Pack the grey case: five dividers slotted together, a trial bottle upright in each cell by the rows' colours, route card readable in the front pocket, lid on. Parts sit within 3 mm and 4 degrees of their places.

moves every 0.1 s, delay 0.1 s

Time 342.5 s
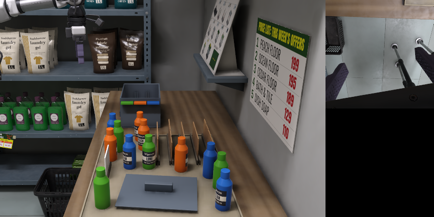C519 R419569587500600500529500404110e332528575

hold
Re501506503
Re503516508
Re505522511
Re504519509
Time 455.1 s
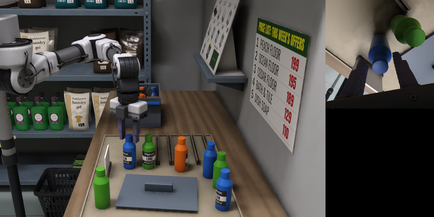C519 R473615506500600499586500450042e436556588

R500500500500500500460
R500500500500500500460
R500500500500500500460
hold
R500499500500500500465
hold
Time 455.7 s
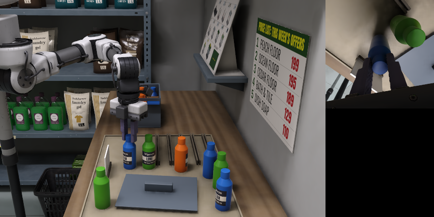C519 R473615506500600499586500450023e436556588

R500498500
R500492500
R500482500e499487498
R500467500
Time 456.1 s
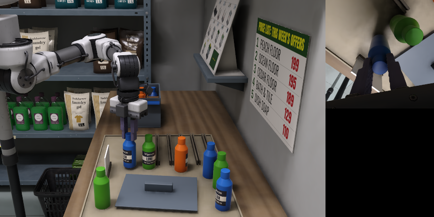C519 R473613506500600499586500450023e436555588

R500454501
R500448503
R501448507500501500500
R503456520500503500500
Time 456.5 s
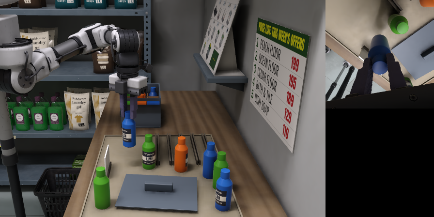C519 R473593506500600499586499449023e434546587

R505466535500505500500e475490512
R507480546500507500500e463486516
R507491552501508500500e463495517
R507497554501508500500e463497515
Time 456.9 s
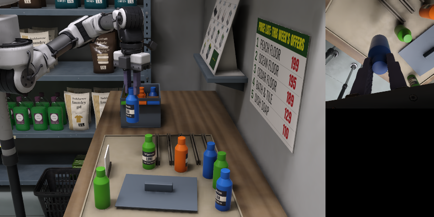C519 R476580523500600499582499442023e424540592

R508499554500508500500e465496512
R508500554501508500500e470502511
R508500554501508500500e473500508
R508500554501508500500e475496505
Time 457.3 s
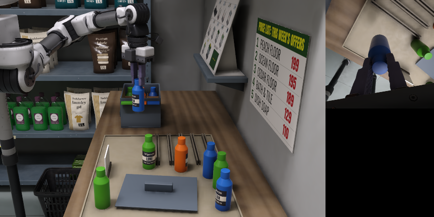C519 R479580546500600500574500433023e409540598

R507500554501508500500e479500505
R507500554500508500500e485507505
R508500554500508500500e489507504
R508500554501508500500e489495500
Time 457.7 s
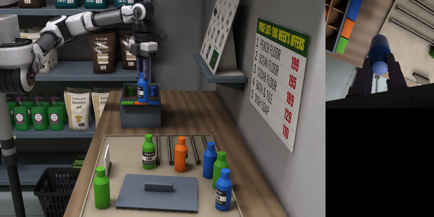C519 R482580570500600499565500424023e400541600

R508500554501509500500e492492499
R508500554501509499500e499499500
R508500555500508499500e502504501
R508500555500508500500
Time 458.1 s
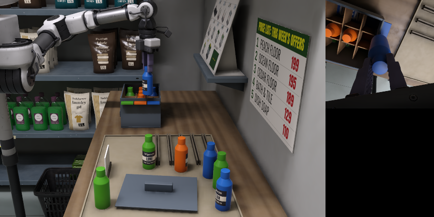C519 R485580594500600500555500416023e397540600

R508501554501508500500
R508502551501508500500
R508502548501508500500e515502497
R507502536501506500500e513498496
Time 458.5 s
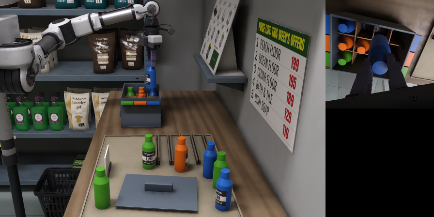C519 R488581618500600500545500411023e401544600

R504501523501503499500e508499498
R503500510e505502500
R501500503500501500500e503502500
Re502500500
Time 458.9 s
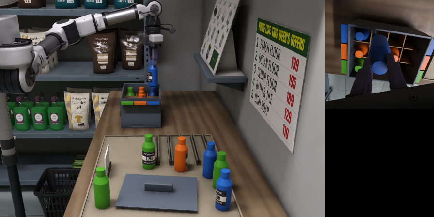C519 R489581627500600500541500409023e405544600

hold
R501501499
R501507500
R501514500
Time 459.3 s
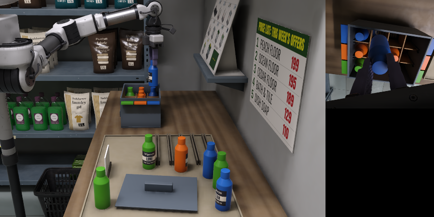C519 R489582626500600500540500408023e406544600

R500524500
R500532500
R500535500e496516504
R500535499e495514503
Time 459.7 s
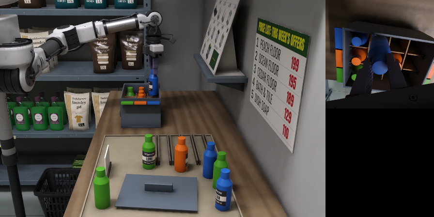C519 R489593627500600500540500408023e404550601

R500535500e496516503
R500534500e498518503
R499530500e497514502
R499524500
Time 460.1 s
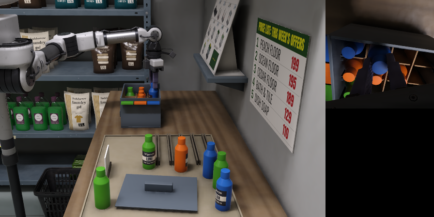C519 R489609626500600500540500408023e403557602

R500517500
R500512500
R500506500
R500501500
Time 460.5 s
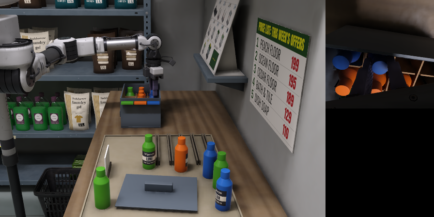C519 R489616626500600500540500408023e402561603

hold
hold
R500500500500499500511
hold
R500500500500500500500
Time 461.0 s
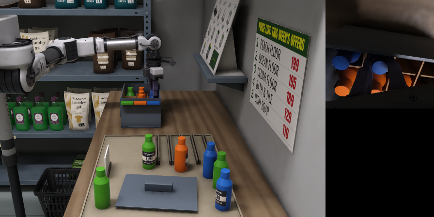C519 R489616626500600500541500409024e402561603

hold
R500496500
R500489500
R500481499
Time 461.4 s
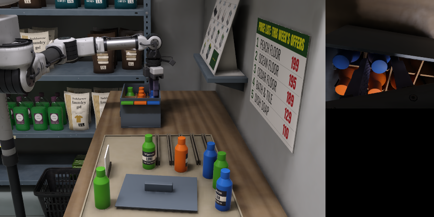C519 R489615626500600500541500409034e402561603

R500475498
R500477488500500500508e497486499
R500483472e495488500
R499490458e494494501
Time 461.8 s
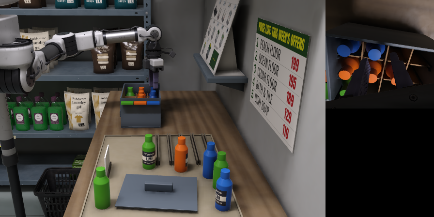C519 R489605623500600501541500409034e402556602

R499496449e494498501
R499500446e497497500
R500500446e499499500
R500500445e505498499
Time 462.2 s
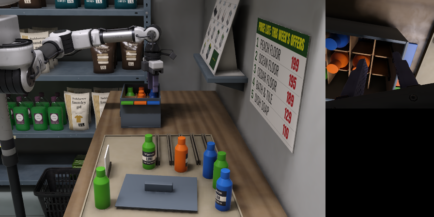C519 R489604601500600501541501409042e399554603

R500500445e508497498
R499501445e509498498
R500500445e514499497
R500500445e517498496
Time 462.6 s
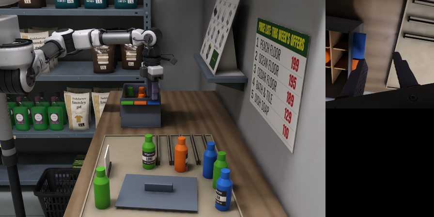C519 R489604577500600501541501409042e402553602

R499501446e519498495
R499500446e522495493
R500500445e526495491
R500500445e529496489
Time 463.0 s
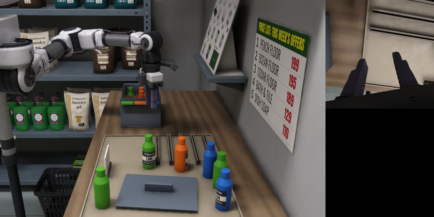C519 R489604553500600501541501409042e411552600

R499501446e531498487
R499501446e532497485
R500501446e533494482
R500501447e534496480
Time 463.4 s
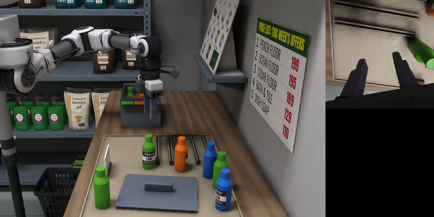C519 R489604529500600501541501409042e424550594

R499501448e534497478
R499502457e528497480
R499503470e519498485
R500502483
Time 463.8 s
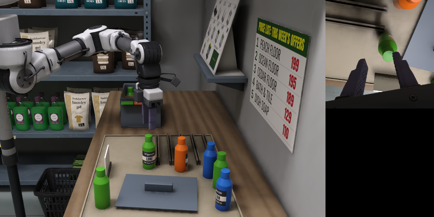C519 R489605508500600501541501409042e439548584

hold
R500500499
hold
hold
R500506500
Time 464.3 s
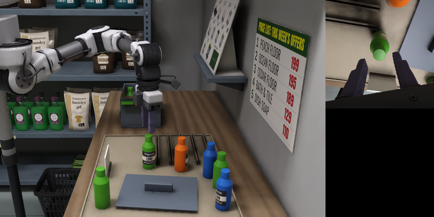C519 R489605505500600500541500409042e442548582

R500513501
R500518501500501500500
R500519501
R500516500
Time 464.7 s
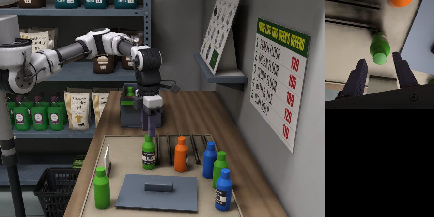C519 R489610506500600500540500408042e442550583

R500512500
hold
R500501500
R500500500500500500460
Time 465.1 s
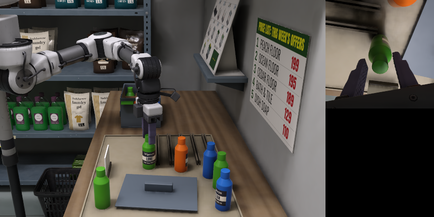C519 R489615506500600500540500408042e442553583

R500500500500500500460
R500500500500500500460
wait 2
R500500500500500500473
R500499500
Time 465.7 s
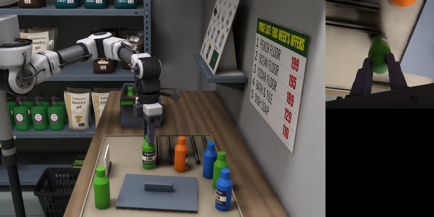C519 R489615506500600500540500408023e442553583

R500492500
R500481500e498487499
R500466500e496481500
R500454500e496478498
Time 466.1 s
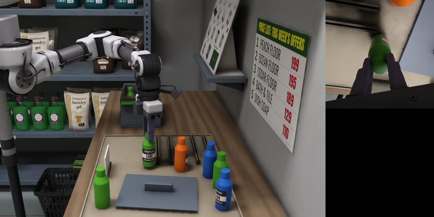C519 R489611506500600500540500408023e442551583

R500448502e494475498
R499448507e491477500
R496455521e482483508
R492466535e472490517
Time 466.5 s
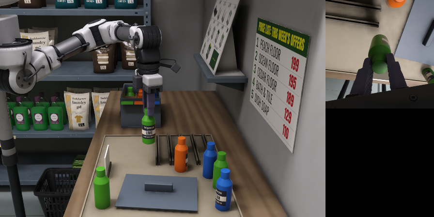C519 R488590507500600500540500408023e439541582

R490480546e465499523
R490491552e462507525
R489497554e461511524
R489500554e458501519
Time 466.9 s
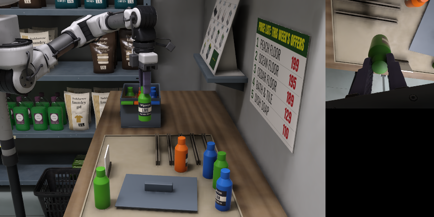C519 R484580526500600500540500408023e425540591

R489500554e454493515
R489500553e459498512
R489500553e463508512
R489500554e463501508
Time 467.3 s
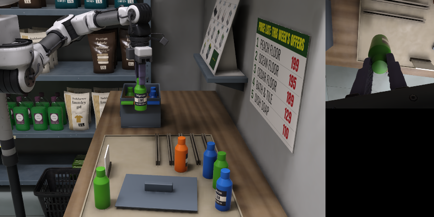C519 R479580549500600500540500408023e406540598

R489500554e462491503
R489499554e468495502
R489499554e474504503
R489501554e477507503
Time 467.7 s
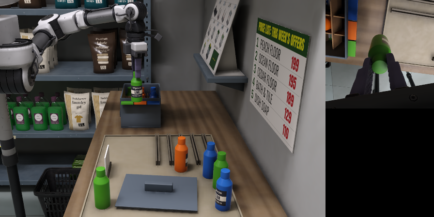C519 R474580573500600500540500408023e391540601

R488501554e478499500
R488500553e480491497
R489499554e485495498
R489500554e491502500
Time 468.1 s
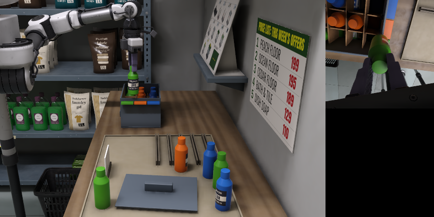C519 R469580597500600500540500408023e381540601

R489502552e494505501
R490502548e497504501
R493502536
R496502523
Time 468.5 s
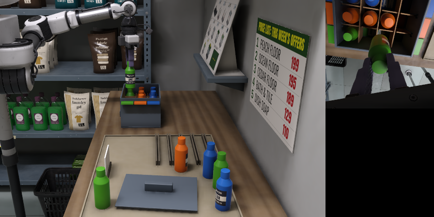C519 R464581619500600500540500408023e378541601

R498501511
hold
hold
hold
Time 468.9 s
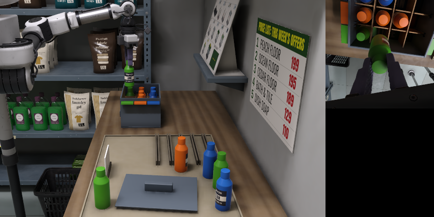C519 R463581626500600500540500408023e378543601

R500509500500499500500
R500520500
R500532500e496514503
R499540499e495516503
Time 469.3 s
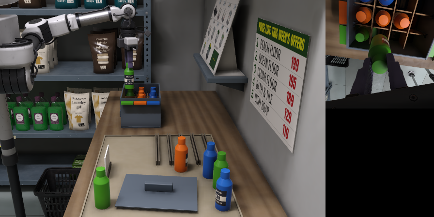C519 R463586626500600500541500409023e378545602

R500542500
R500542500
R500538500
R500533500e497514501
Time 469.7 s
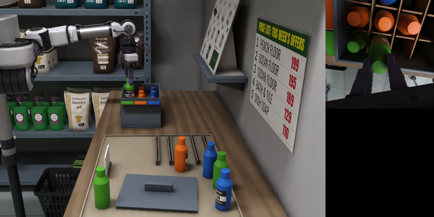C519 R462604626500600500541500409023e376554603

R500524500e500509501
R500516500
R500508500
hold
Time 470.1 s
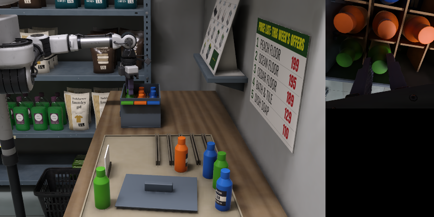C519 R463615626500600500541500409023e375559604

hold
R500500499500500500511
hold
R500500500
hold
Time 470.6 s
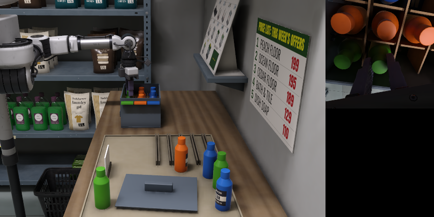C519 R463616626500600500541500409023e375559604

hold
hold
R500499500
R500493500
R500485500
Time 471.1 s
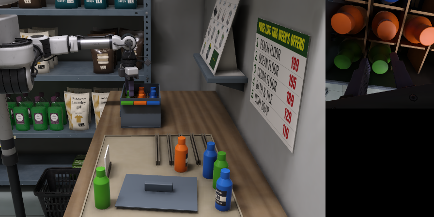C519 R463616626500600500541500409034e375559604

R501478497
R504475491500499500508
R510480476500497500500e506486499
R516487462500497500500e509487499
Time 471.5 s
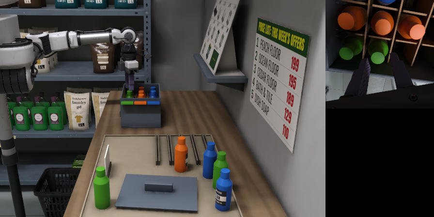C519 R463607624500600500541500409034e376556604

R519494454500496500500
R521498451500495500500
R521500450500495500500e522496500
R521500450499496500500e525494499
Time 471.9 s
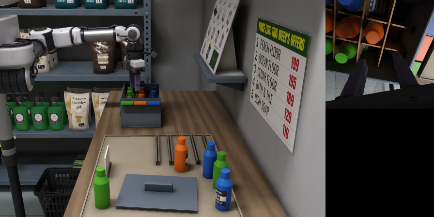C519 R471604605500600501547501412042e381552604

R521500450499496500500e526497499
R521500450499495500500e528498498
R521500450500495500500e531496496
R521500450500496500500e534495494
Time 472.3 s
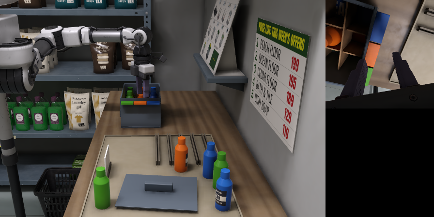C519 R481604583500600500553500415042e393550603

R521500450499496500500e536494492
R521500450499495500500
R520500450500495500500
R520501449500496499500
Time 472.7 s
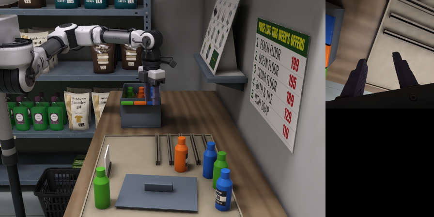C519 R490604561500600500559500419042e409548600

R521501450500496499500e539495483
R521500450499495500500e539493480
R521500450499495500500
R521500450500496500500
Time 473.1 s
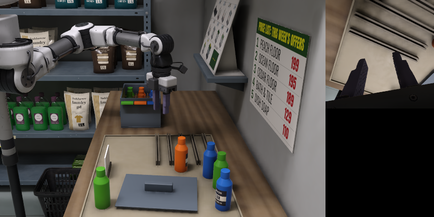C519 R499604539500600500564500424042e426546592

R520501450500496500500
R520501451500495499500e536497470
R520501452500495499500e534497468
R518501455500496500500e531499468
